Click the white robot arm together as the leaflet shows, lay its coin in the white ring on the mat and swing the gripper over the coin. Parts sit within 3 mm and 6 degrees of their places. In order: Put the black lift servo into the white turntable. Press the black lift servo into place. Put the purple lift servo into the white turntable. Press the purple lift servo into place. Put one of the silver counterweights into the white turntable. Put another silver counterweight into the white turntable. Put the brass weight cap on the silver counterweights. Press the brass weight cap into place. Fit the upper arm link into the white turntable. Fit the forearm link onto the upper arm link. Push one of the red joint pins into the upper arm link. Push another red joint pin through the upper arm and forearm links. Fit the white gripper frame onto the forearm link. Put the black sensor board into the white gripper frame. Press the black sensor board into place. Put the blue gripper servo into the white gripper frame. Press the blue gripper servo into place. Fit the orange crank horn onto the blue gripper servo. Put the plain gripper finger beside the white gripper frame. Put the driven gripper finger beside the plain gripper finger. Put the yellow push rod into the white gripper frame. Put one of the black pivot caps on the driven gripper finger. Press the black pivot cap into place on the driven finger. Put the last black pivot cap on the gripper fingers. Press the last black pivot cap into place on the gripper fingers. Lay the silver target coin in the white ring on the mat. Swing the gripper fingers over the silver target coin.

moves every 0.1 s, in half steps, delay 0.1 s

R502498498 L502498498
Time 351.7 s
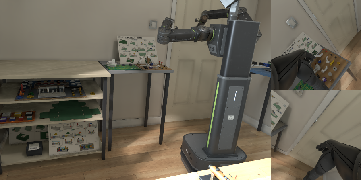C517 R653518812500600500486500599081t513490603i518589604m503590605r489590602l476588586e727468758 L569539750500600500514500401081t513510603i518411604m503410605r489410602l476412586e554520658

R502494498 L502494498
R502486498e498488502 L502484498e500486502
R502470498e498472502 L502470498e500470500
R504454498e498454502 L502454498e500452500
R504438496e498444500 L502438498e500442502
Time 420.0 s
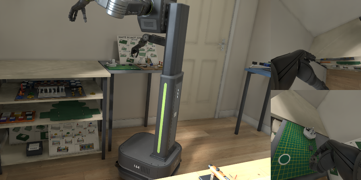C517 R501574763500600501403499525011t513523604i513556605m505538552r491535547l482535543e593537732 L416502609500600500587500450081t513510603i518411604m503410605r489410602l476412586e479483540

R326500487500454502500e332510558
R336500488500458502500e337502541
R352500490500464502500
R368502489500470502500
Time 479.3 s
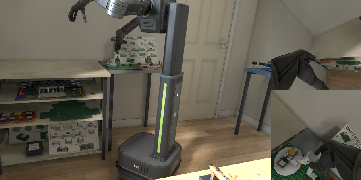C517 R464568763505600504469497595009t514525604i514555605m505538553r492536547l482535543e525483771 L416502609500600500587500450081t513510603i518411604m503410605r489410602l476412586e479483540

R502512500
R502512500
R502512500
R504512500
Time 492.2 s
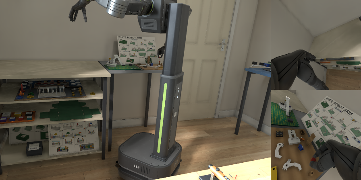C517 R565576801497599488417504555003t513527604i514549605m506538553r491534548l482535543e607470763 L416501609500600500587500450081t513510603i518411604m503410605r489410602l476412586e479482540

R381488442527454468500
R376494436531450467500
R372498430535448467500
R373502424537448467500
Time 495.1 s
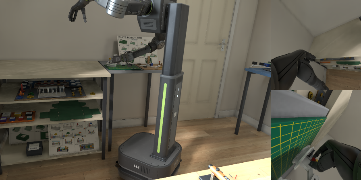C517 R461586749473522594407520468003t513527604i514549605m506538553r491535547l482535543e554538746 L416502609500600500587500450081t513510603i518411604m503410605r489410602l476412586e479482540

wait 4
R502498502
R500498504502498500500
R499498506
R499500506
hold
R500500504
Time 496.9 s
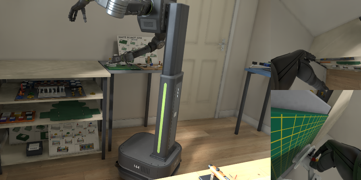C517 R460586751472521594407520468003t513527604i514549605m506538553r491535547l482535543e554538746 L416502609500600500587500450081t513510603i518411604m503410605r489410602l476412586e479482540

R497498514t502511497i501491497r500501500
R499498514
R498498516
R498498516
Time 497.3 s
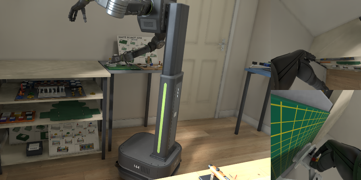C517 R459586753472521594407520468003t514527604i513549605m506538553r492536547l482535543e554537747 L416502609500600500587500450081t513510603i518411604m503410605r489410602l476412586e479482540

R496498516
R496500516
R499500512
R499500508
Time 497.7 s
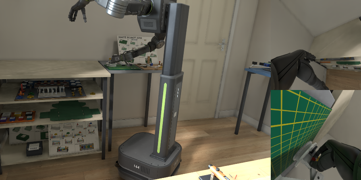C517 R458586755472521594407520468003t515528604i513549605m506538553r492536547l482535543e553537748 L416502609500600500587500450081t513510603i518411604m503410605r489410602l476412586e479482540

Rt500510497
hold
R502500502
hold
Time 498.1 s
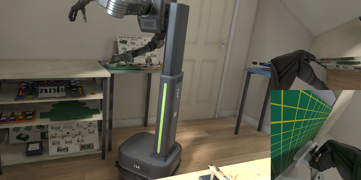C517 R458586756472521594407520468003t515527604i513549605m506538553r492536547l482535543e553537748 L416502608500600500587500450081t513510603i518411604m503410605r489410602l476412586e479482540

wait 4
Rt499507498i501493498
Rt500502499i501498499
Rt500499500i500501500
Rt500499500i500501500
Rt500498500i499502500
R502498500t500498500i499503500
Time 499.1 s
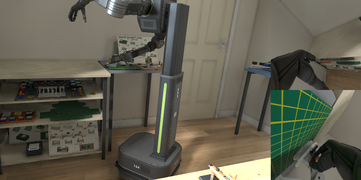C517 R458586756472521594407520468006t514526604i513550606m506538553r492536547l482535543e553537748 L416502609500600500587500450081t513510603i518411604m503410605r489410602l476412586e479482540

Rt500498500
Ri499503500
Rt499500500i500503500m500499502r500500501l500499502
R504500496i500502500m500498504r500497503
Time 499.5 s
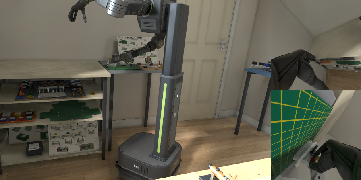C517 R458586756472521594407520468009t514524604i513553606m506538553r492536547l482535543e553537748 L416502609500600500587500450081t513510603i518411604m503410605r489410602l476412586e479482540

R505500492i500501500m500499507r500498505l501498505
R506500484t499500500r500499503l500499502
R504500480r500500502
R496502482m500500502r500500502l500500501
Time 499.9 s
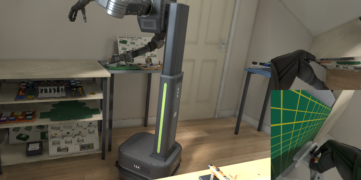C517 R458586755472521594407520468009t513524604i513555606m506536559r492534552l482534547e554537747 L416502609500600500587500450081t513510603i518411604m503410605r489410602l476412586e479482540

R489504485m500500502
R487504489
R489502493m500500502r500500502l500500501
R492500499l500500501
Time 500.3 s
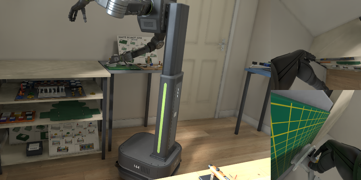C517 R457586752472521594407520468009t513524604i513555606m506536561r492534553l482533548e552538746 L416502609500600500587500450081t513510603i518411604m503410605r489410602l476412586e479482540

R495500506r500500502l500500501
R497500508
R499500508l501500501
hold
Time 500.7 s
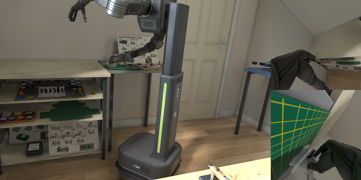C517 R456587752472521594407520468009t513524604i513555606m506536563r492534555l482533549e551538745 L416502609500600500587500450081t513510603i518411604m503410605r489410602l476412586e479482540

hold
R502500502l500499501
R505498494
R507496489
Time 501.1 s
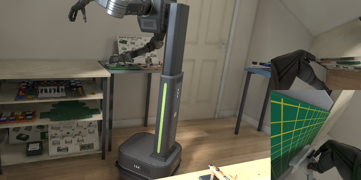C517 R456587752472521594407520468009t513524604i513555606m506536563r492534556l482533550e551538745 L416502608500600500587500450081t513510603i518411604m503410605r489410602l476412586e479482540

R510494483
R509494485
hold
hold
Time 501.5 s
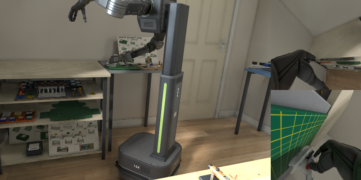C517 R456586750472521594407520468009t513524604i513555606m506536563r492534556l482532550e552539745 L416502609500600500587500450081t513510603i518411604m503410605r489410602l476412586e479482540

hold
hold
R505490492t500498500i500502500
R509480485498500498500
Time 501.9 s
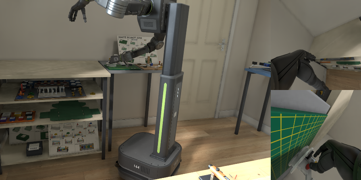C517 R457586750472521594407520468009t513524604i513555606m506536563r492534556l482532550e552539745 L416502609500600500587500450081t513510603i518411604m503410605r489410602l476412586e479482540

R525460494494506495500
R541446514489512491500
R568442541481520486500
R593448561473528483500e563456558
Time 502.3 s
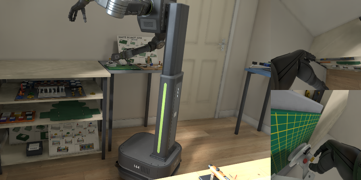C517 R460580749476526594407522470012t513522604i513557606m506536563r492534556l482532550e554538746 L416502608500600500587500450081t513510603i518411604m503410605r489410602l476412586e479482540

R613458575465536483500
R621466580459542484500
R621472582453544489500
R619478580452546495500
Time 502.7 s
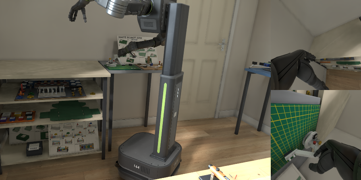C517 R477574760495544590405525482012t513522604i513557606m506536563r492534556l482532550e565530755 L416502609500600500587500450081t513510603i518411604m503410605r489410602l476412586e479482540

R615482577451548503500
R611484575451548509500
R607486575452550516500
R603486574454552520500
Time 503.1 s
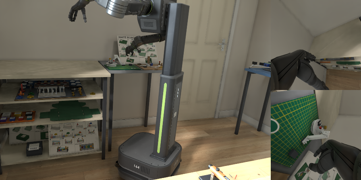C517 R496573771514566574402521500012t513522604i513557606m506536563r492534556l482532550e578519763 L416502609500600500587500450081t513510603i518411604m503410605r489410602l476412586e479482540

R602488572458554522500
R600490570462556524500
R598490568465558529500
R596492565467560529500
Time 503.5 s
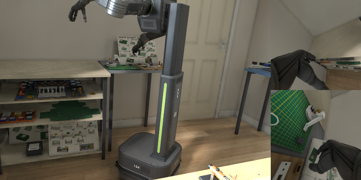C517 R512572782523583551404512524012t513522604i513557606m506536563r492534556l482532550e590502768 L416502609500600500587500450081t513510603i518411604m503410605r489410602l476412586e479482540

R594494563469560531500
R594496563471562531500
R596498563473562532500
R598500566475564530500
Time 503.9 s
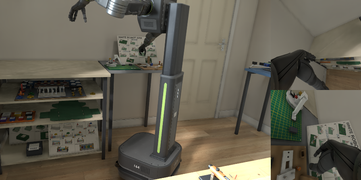C517 R526572791521594529415503553012t513522604i513557606m506536563r492534556l482532550e594481771 L416502609500600500587500450081t513510603i518411604m503410605r489410602l476412586e479482540

R602502566477566530500
R604504566479566530500
R606506566481566532500
R608508567483564533500
